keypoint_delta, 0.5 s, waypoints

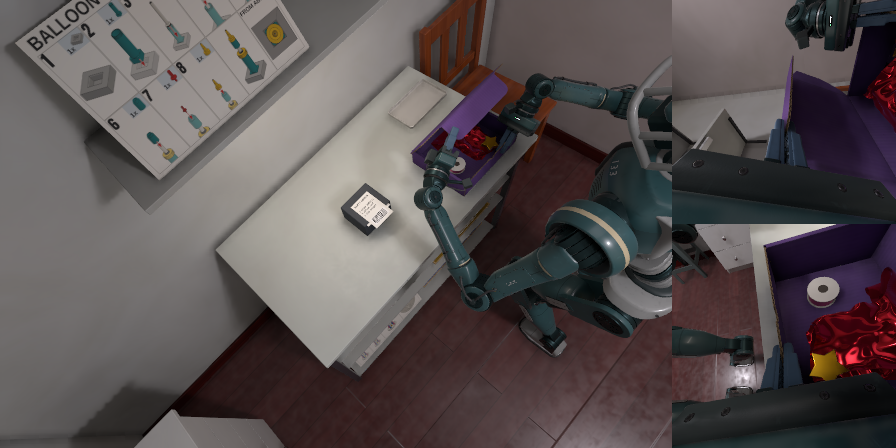R 303 1189 798, -47 75 -47, -71 0 71, 3. L 137 1001 744, 42 -14 90, -27 92 27, 2. Base. Camera 1247, -18 88 43, 98 20 0

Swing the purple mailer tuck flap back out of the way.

R500501501498500503504500497 L467521523542486476550506467 B500500500
